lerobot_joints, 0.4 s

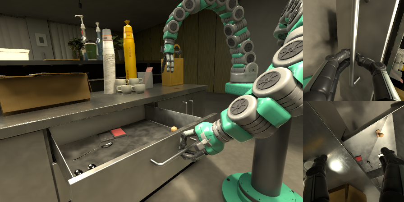R joints 0 9 -3 21 8 20 -91, 651 -167 351, 17 4 -98, -2 100 3, 126, tips 0 -75 146, 12 74 147, -12 74 147. L joints -6 22 29 16 34 19 51, 745 291 89, 44 -63 -64, 31 -56 76, 0, tips 0 5 143, 12 -1 146, -12 0 145. Camera 934 715 363, -20 -96 -21, -98 21 -5
{"right_j1.pos": -0.3, "right_j2.pos": 8.6, "right_j3.pos": -3.2, "right_j4.pos": 21.3, "right_j5.pos": 8.3, "right_j6.pos": 19.7, "right_j7.pos": -91.3, "right_grip.pos": 100, "right_thumb_x.pos": 0.0, "right_thumb_y.pos": -74.9, "right_thumb_z.pos": 145.6, "right_index_x.pos": 11.5, "right_index_y.pos": 73.6, "right_index_z.pos": 146.7, "right_middle_x.pos": -11.5, "right_middle_y.pos": 73.6, "right_middle_z.pos": 146.7, "left_j1.pos": -5.9, "left_j2.pos": 21.6, "left_j3.pos": 28.7, "left_j4.pos": 16.4, "left_j5.pos": 34.4, "left_j6.pos": 18.5, "left_j7.pos": 50.6, "left_grip.pos": 0, "left_thumb_x.pos": 0.0, "left_thumb_y.pos": 5.3, "left_thumb_z.pos": 142.8, "left_index_x.pos": 11.5, "left_index_y.pos": -1.2, "left_index_z.pos": 145.8, "left_middle_x.pos": -11.5, "left_middle_y.pos": 0.4, "left_middle_z.pos": 145.4}

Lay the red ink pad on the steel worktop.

{"right_j1.pos": -5.5, "right_j2.pos": 10.8, "right_j3.pos": -4.9, "right_j4.pos": 20.9, "right_j5.pos": 11.3, "right_j6.pos": 15.4, "right_j7.pos": -86.2, "right_grip.pos": 100, "right_thumb_x.pos": 0.0, "right_thumb_y.pos": -74.9, "right_thumb_z.pos": 145.6, "right_index_x.pos": 11.5, "right_index_y.pos": 73.6, "right_index_z.pos": 146.8, "right_middle_x.pos": -11.5, "right_middle_y.pos": 73.6, "right_middle_z.pos": 146.8, "left_j1.pos": -5.6, "left_j2.pos": 21.4, "left_j3.pos": 28.6, "left_j4.pos": 16.5, "left_j5.pos": 34.0, "left_j6.pos": 18.4, "left_j7.pos": 50.8, "left_grip.pos": 0, "left_thumb_x.pos": 0.0, "left_thumb_y.pos": -7.4, "left_thumb_z.pos": 136.3, "left_index_x.pos": 11.5, "left_index_y.pos": 16.9, "left_index_z.pos": 135.6, "left_middle_x.pos": -11.5, "left_middle_y.pos": 16.3, "left_middle_z.pos": 136.0}
